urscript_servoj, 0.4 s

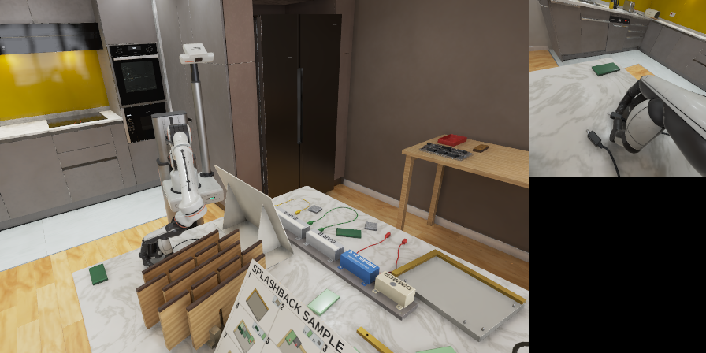R joints 7 48 72 -69 92 125, 699 -254 -2, 23 -26 -94, -72 -69 1, 0, tips 22 51 154, 26 80 157, 9 61 92, -14 59 82, -31 59 74. Torso joints 491. Base. Camera 1789 -249 795, -84 36 -40, 41 91 -4
servoj([0.1228, 0.8425, 1.2531, -1.2042, 1.6034, 2.1778])
rq_move(255)
set_thumb([0.022, 0.051, 0.154])
set_index([0.026, 0.080, 0.157])
set_middle([0.009, 0.061, 0.092])
set_ring([-0.014, 0.059, 0.082])
set_little([-0.031, 0.059, 0.074])
set_torso([0.491])
set_base([0.000, 0.000, 0.0000])

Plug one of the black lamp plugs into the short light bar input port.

servoj([0.1226, 0.8425, 1.2478, -1.2056, 1.6087, 2.1721])
set_thumb([0.028, 0.072, 0.143])
set_index([0.030, 0.060, 0.144])
set_middle([0.009, 0.064, 0.089])
set_ring([-0.015, 0.061, 0.080])
set_little([-0.031, 0.059, 0.073])
